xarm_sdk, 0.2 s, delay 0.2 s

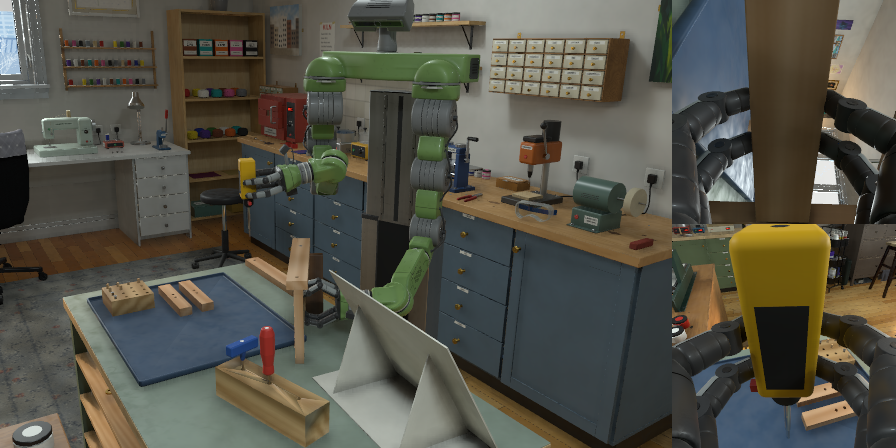R 502 -145 378, 79 -58 -19, -59 -81 0, 34, tips 18 -24 145, 18 26 144, -18 26 144, -18 -24 145. L 527 69 97, 66 -75 -2, 2 -1 100, 42, tips 18 31 145, 18 -27 144, -18 -28 143, -18 31 145. Base. Camera 1688 1002 747, -78 -56 -28, -58 81 2
right.set_servo_cartesian([502.0, -145.0, 378.1, 179.6, -79.3, -35.9])
right.set_gripper_position(230)
right.move_thumb(18.2, -24.4, 145.2)
right.move_index(18.4, 25.8, 144.5)
right.move_middle(-18.4, 26.0, 144.0)
right.move_ring(-18.4, -24.3, 145.1)
left.set_servo_cartesian([526.7, 68.6, 97.3, 91.4, 0.4, 41.0])
left.set_gripper_position(285)
left.move_thumb(18.1, 31.0, 144.6)
left.move_index(18.4, -27.3, 144.0)
left.move_middle(-18.4, -27.5, 143.0)
left.move_ring(-18.4, 30.8, 144.8)
base.move(0.0, 0.0, 0.0)

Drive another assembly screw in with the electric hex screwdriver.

right.set_servo_cartesian([539.1, -234.1, 337.9, 178.3, -79.2, -44.3])
right.set_gripper_position(131)
right.move_thumb(18.4, 22.5, 114.3)
right.move_index(18.4, -33.9, 99.3)
right.move_middle(-18.4, -32.8, 101.4)
right.move_ring(-18.4, 33.6, 96.9)
left.set_servo_cartesian([526.1, 68.7, 96.6, 91.7, 0.7, 41.2])
left.set_gripper_position(186)
left.move_thumb(18.0, -17.5, 119.4)
left.move_index(20.4, 30.7, 100.0)
left.move_middle(-16.4, 30.8, 101.9)
left.move_ring(-16.4, -32.0, 99.9)
